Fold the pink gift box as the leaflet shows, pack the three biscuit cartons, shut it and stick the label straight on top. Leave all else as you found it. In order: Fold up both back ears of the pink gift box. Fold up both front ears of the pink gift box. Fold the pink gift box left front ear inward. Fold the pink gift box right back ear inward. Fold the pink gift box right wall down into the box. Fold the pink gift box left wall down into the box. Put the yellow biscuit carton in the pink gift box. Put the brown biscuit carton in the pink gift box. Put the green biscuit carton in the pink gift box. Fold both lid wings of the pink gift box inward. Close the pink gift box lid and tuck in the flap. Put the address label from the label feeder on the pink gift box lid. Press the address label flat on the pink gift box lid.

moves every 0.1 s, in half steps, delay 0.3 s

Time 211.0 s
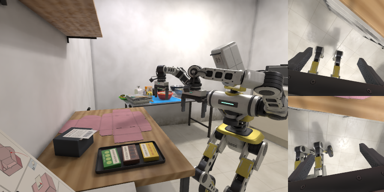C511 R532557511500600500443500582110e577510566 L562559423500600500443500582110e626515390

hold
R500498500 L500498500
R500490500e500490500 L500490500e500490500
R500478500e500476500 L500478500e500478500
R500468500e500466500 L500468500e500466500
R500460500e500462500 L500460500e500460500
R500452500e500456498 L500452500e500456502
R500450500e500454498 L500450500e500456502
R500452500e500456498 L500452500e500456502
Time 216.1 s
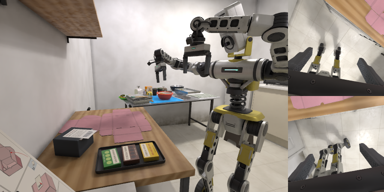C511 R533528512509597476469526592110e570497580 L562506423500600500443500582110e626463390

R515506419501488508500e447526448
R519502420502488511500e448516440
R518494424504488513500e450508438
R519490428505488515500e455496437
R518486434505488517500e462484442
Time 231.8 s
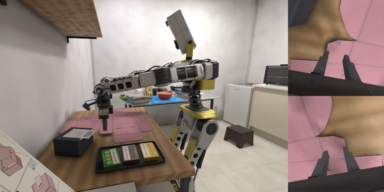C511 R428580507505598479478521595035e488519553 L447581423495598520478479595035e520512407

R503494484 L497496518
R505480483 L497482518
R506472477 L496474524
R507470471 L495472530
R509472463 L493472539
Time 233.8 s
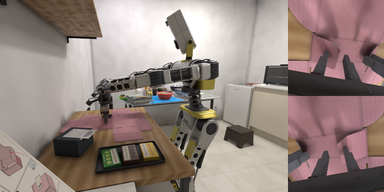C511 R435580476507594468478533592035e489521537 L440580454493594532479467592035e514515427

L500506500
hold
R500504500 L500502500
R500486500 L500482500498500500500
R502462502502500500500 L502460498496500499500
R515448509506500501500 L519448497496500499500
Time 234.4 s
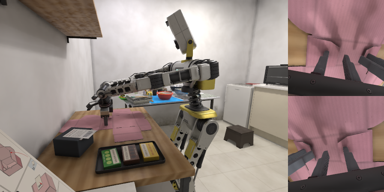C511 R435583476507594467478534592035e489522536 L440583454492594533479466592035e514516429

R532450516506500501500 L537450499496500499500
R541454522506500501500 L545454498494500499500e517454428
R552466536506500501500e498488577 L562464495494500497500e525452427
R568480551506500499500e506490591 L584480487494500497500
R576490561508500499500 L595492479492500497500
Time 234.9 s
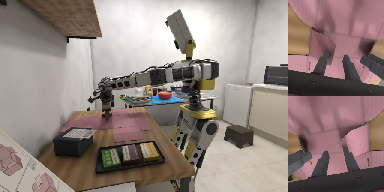C511 R439572478506595470478530593035e487519547 L445572454493595529479470593035e517507413

R577500567508500501500 L598500473492500497500
R571506570508500501500 L595504471492500497500
R565508569508500499500 L591506470494500497500
R561510566506500499500 L583510468494502497500e548484450
R557514565506500499500 L577512467492502497500e544488457
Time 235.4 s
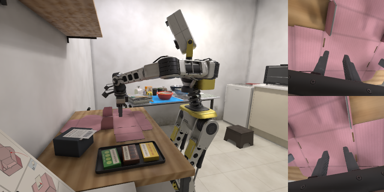C511 R458568493504597477478524595035e491518571 L468568449494597523477477595035e529498392

R549516564506498499500 L573514467492500497500e544494461
R546518559506498499500 L569518468494500497500e543494465
R543522557506500501500 L563522469494500497500
R537524553506500501500 L556524470494500499500
R529530544506500499500 L545530474494500499500
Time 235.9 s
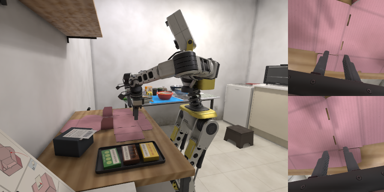C511 R474571511504598483477518596035e500518588 L490571440496598517477483596035e542496380

R523538533506500499500 L534538480496500497500
R513532521 L521532487
R504514509 L509514494
L502502498498500500500
hold
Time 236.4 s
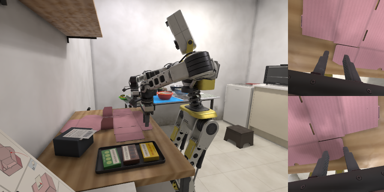C511 R482580522503599488477512597035e507519597 L503579433497599513477487596035e548498375

R500500500
R502508500 L501508506
R504522503 L503522515
R504528503e502502500 L505528517
R504524503500498500500 L503524515
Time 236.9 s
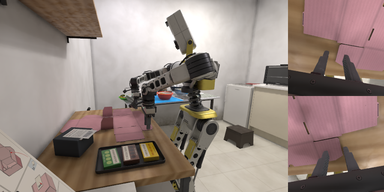C511 R482581523503599488477512597035e507520597 L503580433497599512477488597035e548499376

R504518503 L504518511
R504514503 L503514509
R502508500 L501508506
L501506504
R502506500500500500500
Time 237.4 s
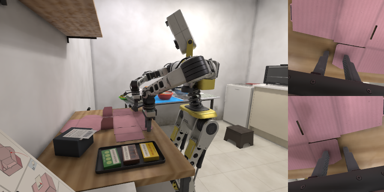C511 R483586524503599488476512596035e507521597 L505586437497599512477488597035e545501378

hold
hold
R503506494 L500506510
R504504487 L498504520
R506502479 L497502526
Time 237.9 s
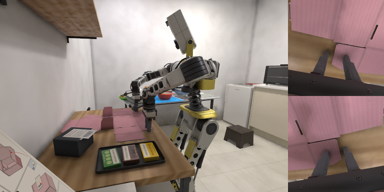C511 R483586524502599489476512596035e507521597 L504586437497599511477489597035e544501378

R506502477 L496502522504498501500
R505496483 L497494516
R504484487 L497484514504500501500
R505472485 L495474515
R505470483 L495470517
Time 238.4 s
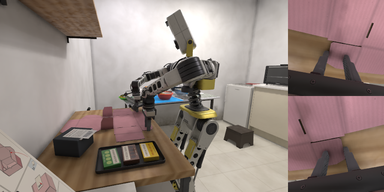C511 R484586521502599490477510597037e506522595 L504586440497599510476490597037e542502380

R506472479 L496470520
R506472477 L494472521e495484505
R504482491490498498500 L498482510510500502500
R498498512482498497500 L502498488517500505500
R496518522479500494500 L506516477521500506500
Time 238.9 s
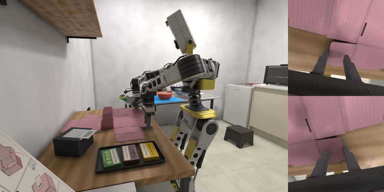C511 R484580520502600491477510597038e504519594 L504580441498600510476490597037e542498380

R495532515481500494500 L505532483519500506500
R500534502486500497500 L500532498514500503500
R502522488 L496520511
R505502483498500500500 L495502517
R505486485 L497488516
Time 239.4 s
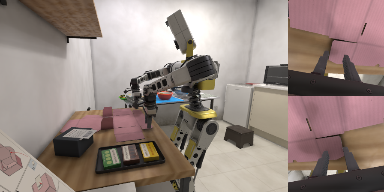C511 R484583523506597477477524594035e511520601 L505583438494597523477476594035e550502374

R506474481 L494474519
R507472475 L493470525
R508472467 L492470533
R511474459 L491472541e479488514
R513476453e476496477 L489476547e473486515
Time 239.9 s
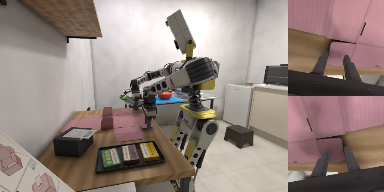C511 R484581520505597477477524594038e509520599 L504581441495597523476477594038e548501375

R513476453 L490476545e472488521
R511476453 L487478547e469490523
R511482451 L487484548e467492526
R511492451 L487492550e464496530
R511500449 L487502550e461502536
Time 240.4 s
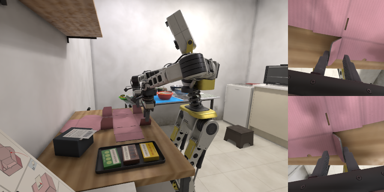C511 R487574510506597475477526594036e503519592 L501574451494597524477475594035e541497381

R511512453498500500500 L489514547504500501500e468510531
R510522457494500499500 L490522543508500503500
R508530465490500498500 L492530535509500504500
R507534473490500498500 L493534527510500502500
R506536481492500499500 L494536519508500501500
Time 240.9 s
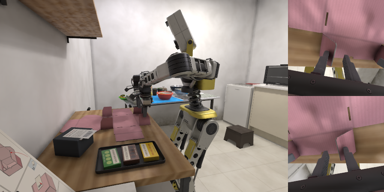C511 R490575496506596473477527593036e497523582 L498575465493596527477472593035e532499389

R504536489494500497500 L496536511506500501500
R501526494496500499500 L499526506504500501500
R500512498498500500500
hold
hold
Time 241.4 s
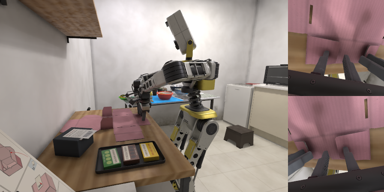C511 R492583491508594467477534591035e498528581 L497583470492594533477466591035e530505391

R500484500500500500500 L503486494496500499500
R496458499504500501500 L504466487492500499500
R468428496508500503500 L505454472485500495500
R438412493513500506500 L509458461477500494500e499452504
R413424496515502507500 L511474449475500493500e502458502
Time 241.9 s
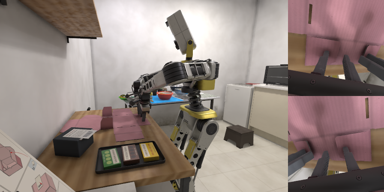C511 R491580491508594468477533592035e497526580 L497581469492595531477468592035e530503391

R401446498513502506500 L514488446474500495500e504466501
R396466501513500506500 L515498460477500512500e507476497
R396476503513500506500 L513502482480498529500
R399486506513500506500 L512500492483498536500
R403496507513500506500 L511500494483498536500
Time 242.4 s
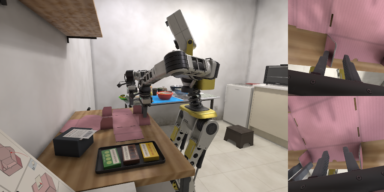C511 R471562490503598479477521595035e490515569 L500573457495599510476489597035e531493390

R409504506511500506500 L514500492483498538500
R413510507511500508500e491482450 L514500492485498538500
R421514508509502508500 L513498494485498538500
R426516507509502506500 L511498494486498534500
R434522506509500506500 L507498497492498521500
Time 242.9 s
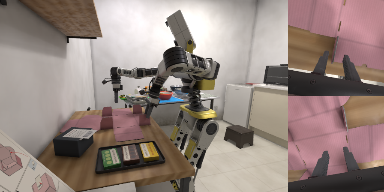C511 R445560492498600490476509597035e486510555 L504573455462592494477497597035e529492393

R442524506507500505500 L502500498497500508500
R465516504505500505500
hold
hold
hold
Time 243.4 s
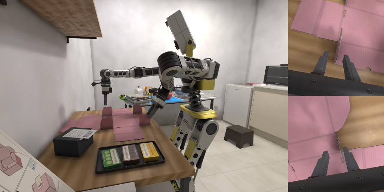C511 R427565493494600498476501597035e486510540 L506573454444582487477500597035e525495398

R496526501 L494504501500498500500
R493550503500500500494 L489508504500498500494
R493550503500498500500 L489508504
R496536501 L493506503500500500494e495496505
R498518500500500500494
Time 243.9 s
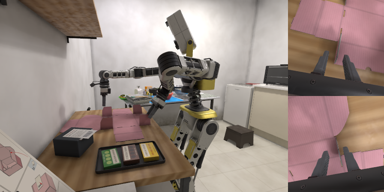C511 R426570494493600499476500597035e486512539 L504574454444582486476500597029e525496398

R500506500 L500502502500500500497
R500500500500500500497
R500500500500500500494 L498500500500500500494
R500500500500500500494
R500500500500500500494 L500498500500500500495
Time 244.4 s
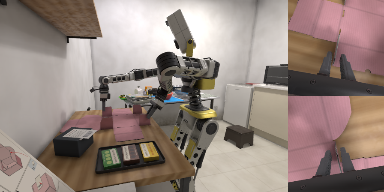C511 R425575494493600498476500597020e487514538 L504575455444582486476500597020e524496399

R500500500500500500495
R500500500500500500497 L500500500500500500497
R500500500500500500497
L500502500500500500497
R500500500500500500497
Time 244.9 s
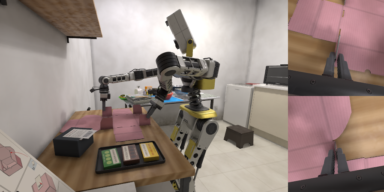C511 R425575494493600498475500597007e487514538 L503574455444582486476500597003e524496399

hold
L500502500500500500504
R500498500500500500504 L500500500
R504494501 L496496499500500498500
R510490502 L491492496501500496500
R518488503498500502500 L481486494503500496500
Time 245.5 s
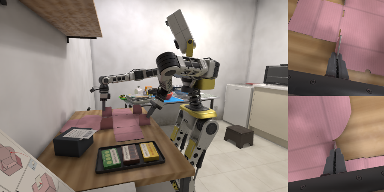C511 R425575494493600498476500597002e487514538 L503574455444582486476500597002e524496399

R526486505 L472484495503498496500
R536488504498496498500 L464482496503498496500
R540488501499496496504 L458484494505498497504
R545492500497496495500 L454486494504498499500
R549496501 L452488493504498499504
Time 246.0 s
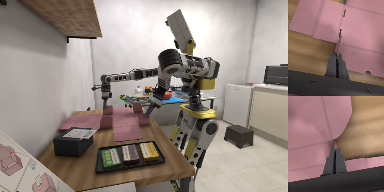C511 R428572496489599499477499597003e486514548 L501572453451586487476502597003e527492396

R551500501497494495504 L450494493507498497500
R551504501e504500535 L450498493507498497504e505494497
R549512499497496493504 L450506493505498497500
R547518500497496493500 L450512493505498495504
R545524500497494495500 L454522494505498495500
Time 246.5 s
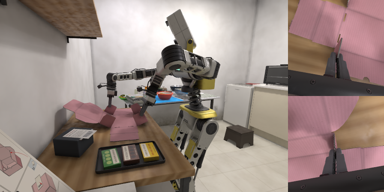C511 R437569499486599499477498597005e487513559 L492570451458590488476502597005e529488394

R540530501 L459528492505498495504
R538534501 L467534492503496492500
R533538500499496494500 L469540490503496492500
R527540499501496496500 L477544494501496492500
R522540500 L485542495502496490500
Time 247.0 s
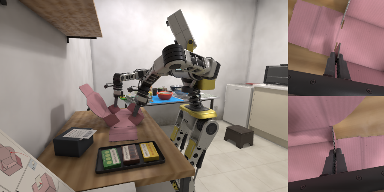C511 R447571501485599497477500597005e489515566 L482571449465593492477500597006e528490395

R516538499499496496500 L491540496
R511534498499496496500 L494540497499496492500
R507524497501496496504 L494528499499498496504
hold
L502510500498498500504
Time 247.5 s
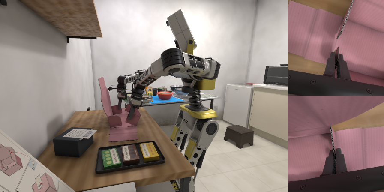C511 R453577501485599496476500597003e490518569 L477577448470595494476499597003e527494396

hold
hold
hold
R502516500501500496507 L496518499497500506507
R500520500 L492526499496500513500e495508505
R498522500501500496500 L488534498495500517500e492512509
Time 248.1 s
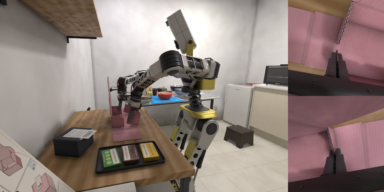C511 R453577501485599496476500597003e490518569 L476578447471596493476500597002e527494396

R496520499500502498500 L489536496495500515500e492516509
R496520499 L491534496495502515500
R496520499500502498500 L492530497495502515521
L494526497498502512500
R496520501 L497524495
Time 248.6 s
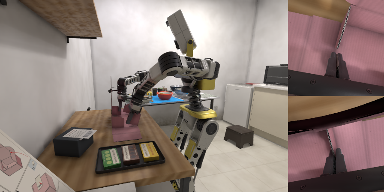C511 R453579501485599496477500597003e490519568 L473582447459591490477500597003e525496397

L489526492
L479526490
L472524489497500506500
L470522488497500508500
L472520489497500508500
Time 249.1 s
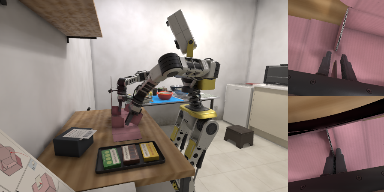C511 R453579501485599496477500597003e490519568 L471582447455589491478499598024e525497397

L474520489497500508500
L483516493
hold
hold
hold
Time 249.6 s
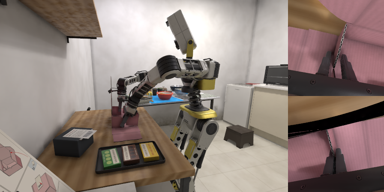C511 R453579501486599496477500597003e490519568 L464584445453587489477500597024e524499399

L500512498500500502476
hold
hold
hold
hold
hold
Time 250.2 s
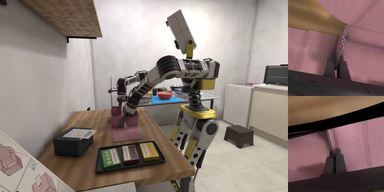C511 R453580501486599496477500597003e490519568 L464584445452587489477500597002e524499399

R498502500500500500500
hold
hold
hold
R498502500500500500521
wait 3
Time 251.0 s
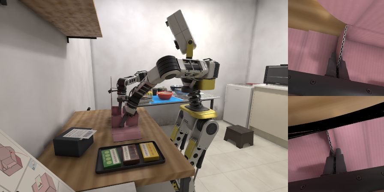C511 R453580501486599496477500597003e490519568 L464584445452587489477500597002e524499399

R494494497501500492500
R481476492506500479500
R472456489507500473500
R476446487506500477500
R483448493503500484500
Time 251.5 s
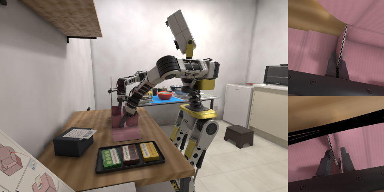C511 R451577500493600498477500597024e489518564 L464584445452587489477500597002e524499399

R491456496501500494500
R502462513496500499500
R517462540482498501500
R526468570469498501500
R519482585466500498500
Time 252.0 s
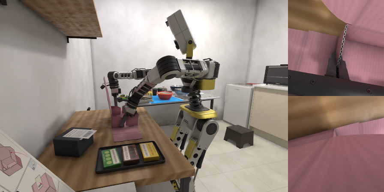C511 R447565499505600500477501597024e487512558 L464584445452587489476500597002e524499399

R509494587466500498476e555508614
R501502584468498498500e557504598
R497508581469498501500 L500512498501502504500
R494514576472498499500 L500512498507502505500
R493518572474498499500 L500512498513500506500
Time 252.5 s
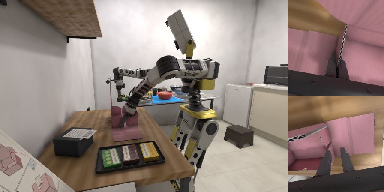C511 R452559518505596473476528593000e499514588 L464584445452587489477500597002e524499399

R490522565474500499500 L500512498517500507500
R491526559476500500500 L500512498517500507500
R490532553478498500500 L500512498517500507500
R492538543478498500500 L500510498513500506500
R493546529478500498500
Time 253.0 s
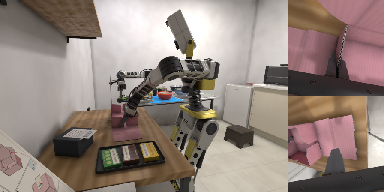C511 R450564538506585448475551582000e511517602 L464584445450587498478489597002e528501393

R495550515480500498500
R498548502482500501500 L500510500502500502500
R503540482486500501500
R511526449490498498500
R518510426488498498500
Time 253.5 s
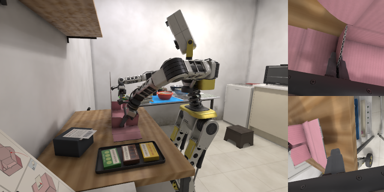C511 R448575547507573432475567570000e514523602 L464584444449586505478482596002e530502391

R516494424484498497500e494510491
R515482431481498494500 L500512500496500501500
R513468437479496494500 L500512502486500499500
R515464440479496494524 L500512502478500498500
R512466445483498495500 L500512502476500498500e473494536
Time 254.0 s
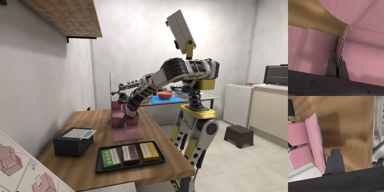C511 R452578531509563423475576559000e512527599 L464584444448586505478481596002e530502391

R508472457486498497500 L500512502478500498500e475492536
R502484478
hold
hold
hold
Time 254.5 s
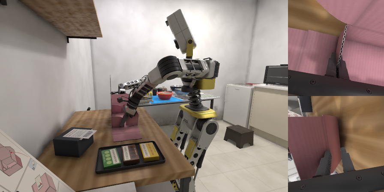C511 R455570518513550414477586546024e511530597 L464584445452587491478498598002e525499398

hold
hold
R502490476504500501532
R507482452508502501500
R510482443512502502500
R510488447516502503500e482480489 L500512498496500501500
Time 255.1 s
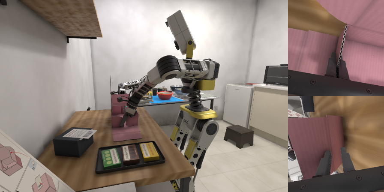C511 R455568514513551415476585548041e511529597 L464584445452587491478499598002e525499398

R509494451519502506500
R510498457521504506500
R509504463526504505500
R508512467530504505500
R507518475533504506500
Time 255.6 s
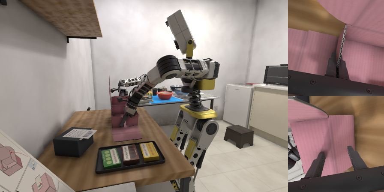C511 R458566503508564424475575561055e506525594 L464584445452587491478498598002e525499398

R505524483535504508500
R504528487535504508500
R504530491537506507500
R503532496537506507500
R500534498537506509500
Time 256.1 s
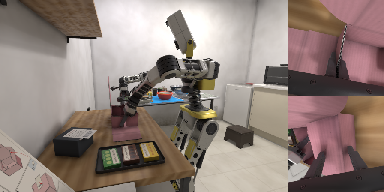C511 R459569498500584446473552581056e499520587 L464584445452587489477500597002e524499399

R500534498537504509500
R502530500537504507500 L502514500
R502528502535506506500e476486451
R499526504533506506494
R496520509526504505500
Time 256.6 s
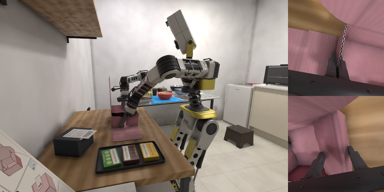C511 R460576497491597476474521594056e493518576 L464584445452587489477500597002e524499399

R496514513516502503490
R495510517510500502486
R495508515504500501490
R495504515500500500484
R495500515500500500468
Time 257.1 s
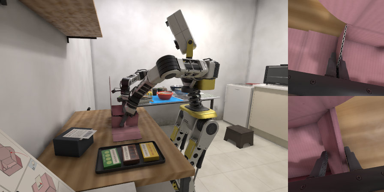C511 R459579499486599497477500597036e490516569 L464584445452587489477500597002e524499399

R496498509
R498496500
hold
hold
hold
